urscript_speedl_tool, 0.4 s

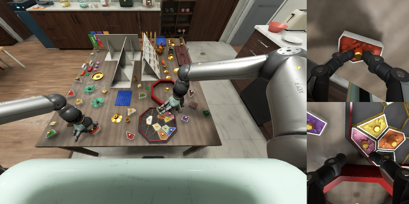R 140 617 355, -2 100 -2, -98 -2 -17, 35, tips 0 -27 145, 23 99 132, 0 26 147, -23 95 136. L -417 680 237, -2 100 -1, 82 2 58, 11, tips 0 16 145, 23 -102 129, 0 -13 148, -23 -102 129. Base. Head 0 56. Camera 726, 0 83 56, 100 0 0

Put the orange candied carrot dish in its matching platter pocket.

speedl(in_tool([-0.131, -0.189, -0.006, 0.09, 0.18, -1.63]), a=5) # right
rq_move(182) # right
set_thumb([0.000, 0.000, 0.000]) # right
set_index([0.000, 0.004, -0.006]) # right
set_middle([0.000, 0.000, 0.000]) # right
set_ring([0.000, 0.005, -0.003]) # right
speedl(in_tool([0.000, 0.000, -0.053, 0.00, 0.00, 0.00]), a=5) # left
rq_move(255) # left
set_thumb([0.000, -0.025, -0.011]) # left
set_index([0.000, 0.018, 0.015]) # left
set_middle([0.000, 0.036, -0.020]) # left
set_ring([0.000, 0.017, 0.014]) # left
set_base([0.000, 0.000, 0.000])
set_head([0.00, 0.00])
